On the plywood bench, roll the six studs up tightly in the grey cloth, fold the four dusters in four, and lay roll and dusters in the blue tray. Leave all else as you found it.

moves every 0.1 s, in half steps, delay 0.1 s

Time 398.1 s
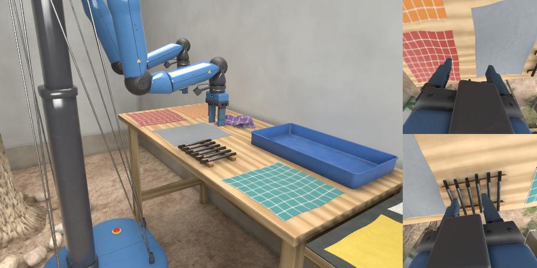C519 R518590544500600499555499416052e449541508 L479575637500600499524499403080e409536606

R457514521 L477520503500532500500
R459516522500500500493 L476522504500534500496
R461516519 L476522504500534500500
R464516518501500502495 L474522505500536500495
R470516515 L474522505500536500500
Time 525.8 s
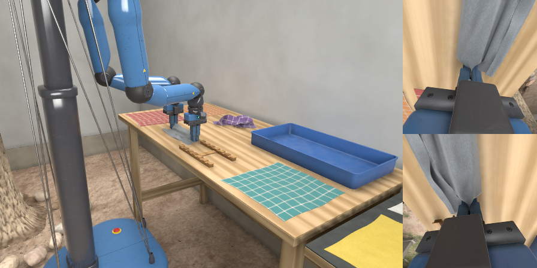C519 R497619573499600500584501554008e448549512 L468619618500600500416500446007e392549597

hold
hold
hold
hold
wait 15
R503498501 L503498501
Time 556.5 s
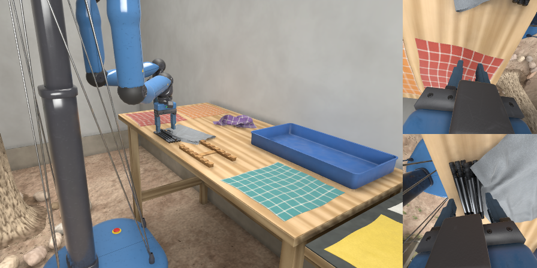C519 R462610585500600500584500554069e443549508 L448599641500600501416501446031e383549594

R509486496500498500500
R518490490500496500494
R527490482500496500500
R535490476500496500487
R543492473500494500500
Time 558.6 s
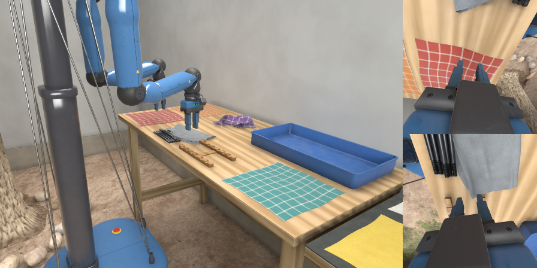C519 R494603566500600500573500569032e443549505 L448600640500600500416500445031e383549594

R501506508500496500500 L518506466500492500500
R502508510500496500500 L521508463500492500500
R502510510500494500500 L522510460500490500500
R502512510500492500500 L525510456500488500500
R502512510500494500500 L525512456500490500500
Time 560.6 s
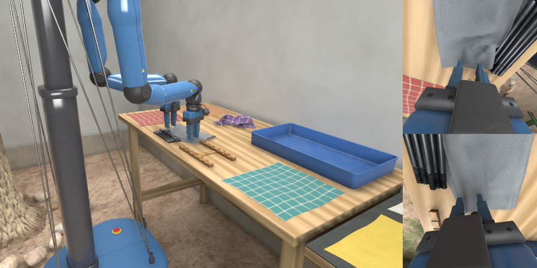C519 R495616573500600499563501577032e447549510 L465614611500600500432500427031e387549595

R498512501 L499518498
R500510500 L500514500
R500506500 L500510500
hold
hold
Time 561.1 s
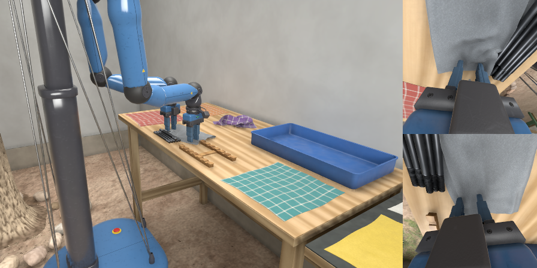C519 R495619573500600499563501577032e447549511 L465619611500600500432500427031e388549595

hold
R503500501500500500492 L501502502500500500493
R503500503500500500490 L503502503500500500490
R504500505 L504502505
R504500505 L504502505
R504500505500500500492 L504502505500500500492
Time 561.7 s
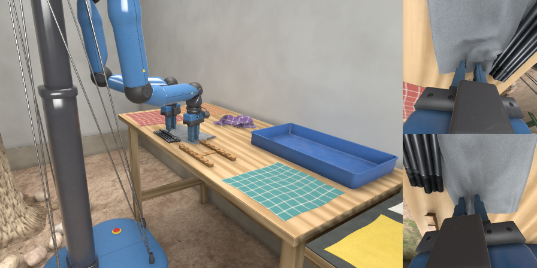C519 R495619574500600500563501577022e447549511 L466619611500600500432500427021e388549595

R504500505500500500490 L505502507500500500490
R502502505 L504502505
R502502505500500500494 L504500505502500499494
R505500507500500500494 L505500507502500499494
R507502506500500500495 L505502507
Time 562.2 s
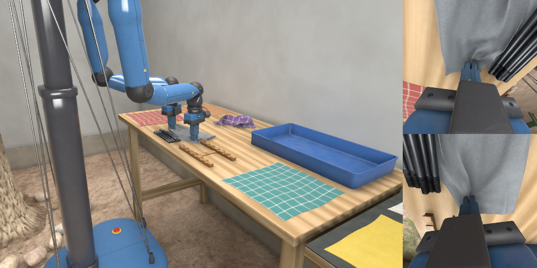C519 R496619575500600499563501577003e448549513 L467619613500600500432500427002e389549596

hold
hold
hold
hold
hold
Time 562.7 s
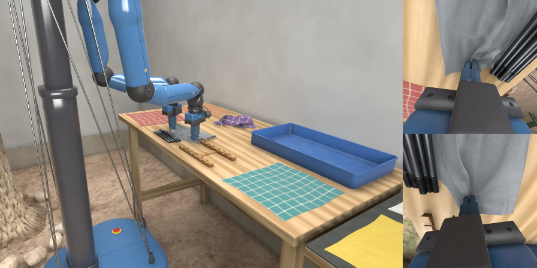C519 R497619576500600500563500577002e449549513 L467619613500600500432500427003e390549596

R501498502 L503498501
R503492503 L503492503
R505488507 L505488507
R505484507 L505484507
R505482507 L507482506
R508480508 L507480506
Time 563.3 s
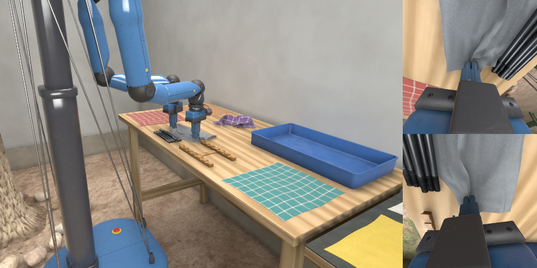C519 R498616577500600500563501577002e450549514 L468616614500600500432500427002e391549596

R508480508 L506480508
R508480508 L508480508
R505482507 L507482506
R504484505 L504484505
R504486505 L504486505
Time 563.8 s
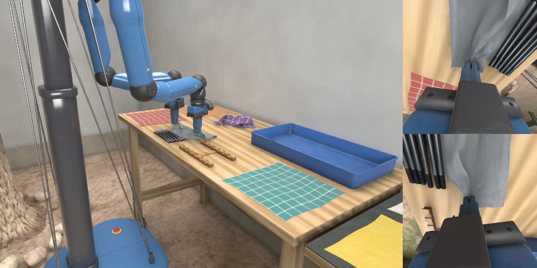C519 R500611579500600500563501577002e451548516 L470611616500600500432500427002e392549597

R503488503 L503490503
L501494502
R501498502
hold
hold
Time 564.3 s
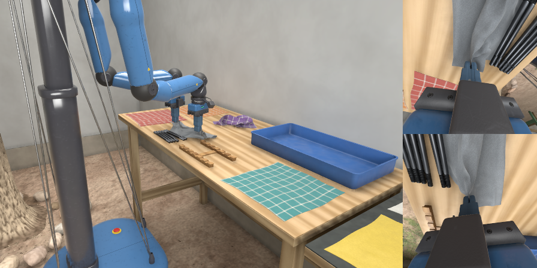C519 R500609579500600499563501577002e452548517 L471609617500600500432500427002e393549597

hold
hold
hold
hold
R501506502 L501506502499500503500
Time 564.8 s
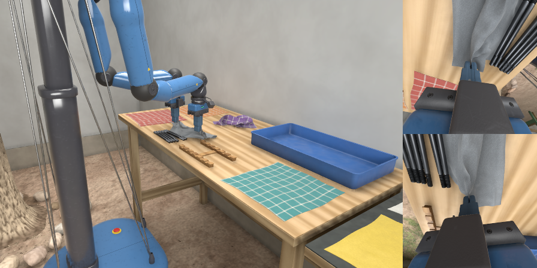C519 R500609580500600499563501577002e452548517 L471609617500600500432500427002e393549597

R503512503499500503500 L504510505497500503500
R504514505498500505500 L507514506497500503500
R505516507496500506500 L505518507496500506500
R507520506496500506500 L505520507496500506500
R508520508496500506500 L508518508496500506500
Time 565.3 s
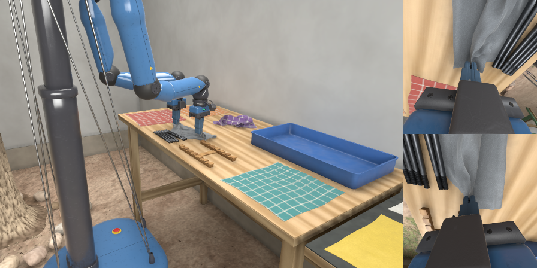C519 R501613581496600497563504577002e454547519 L472613618496600498432495427002e397548598

R505518507496500506500 L508516508496500506500
R506514508498500505500 L505514507497500503500
R505512507497500503500 L505512507499500503500
R505508507498500501510 L505508507499500503506
R504504505498500501507 L505502507
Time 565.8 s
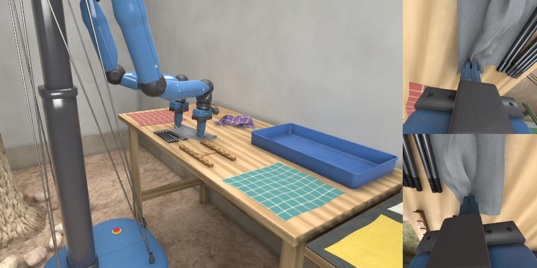C519 R503617583491599494563510577002e458545525 L474617620491599495432490427002e402547600

R504500505500500500520 L504500505500500500519
R504500505
R502500504500500500518 L503500503500500500527
R502500504 L503500503
R502500504 L503500503
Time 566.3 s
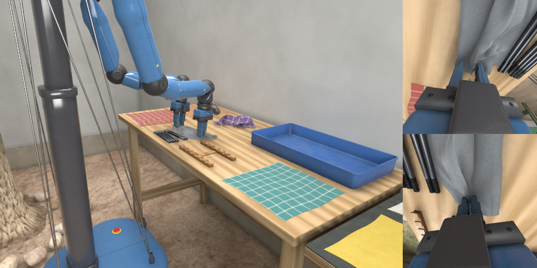C519 R504618584491599494563510577017e460545526 L475617621491599494432490427029e404547601

R503500503499500503500 L503500503499500503500
R503498501496500506500 L503500503496500506500
R505498502495500509500 L503500503495500509500
R503500503494500511500 L503500503493500510500
R503500503493500510500 L503500501493500510500
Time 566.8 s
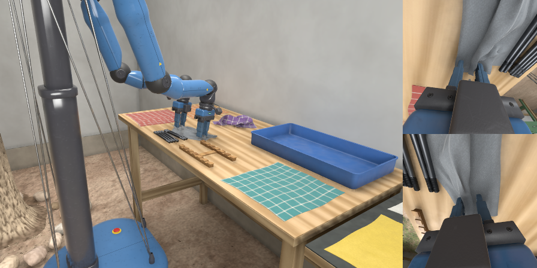C519 R505618585486599491562516577030e463543529 L476617622486599492433484427029e408546602

R503500501495500509500 L503500501495500509500
R500500500496500506500 L500500500496500506500
hold
hold
hold
R503502501 L501500502
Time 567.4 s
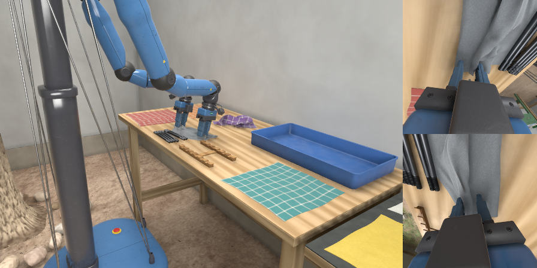C519 R505617585481597488561522576030e467541533 L476617622481597488434478428029e413544604

R505502502 L504502505
R507502506 L510502507
R510502509 L510500509
R513502510 L513500510
R514502511 L514502511
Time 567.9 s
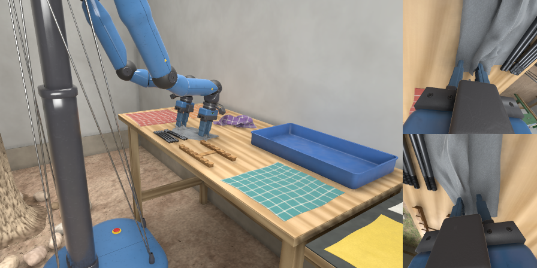C519 R507618586481597488561522576030e468540535 L478617623481597488434478428029e415543605

R514502511 L514502511
R516502511 L514500511
R516502512 L516500512
R515502513 L516502512
R514502511 L516500512
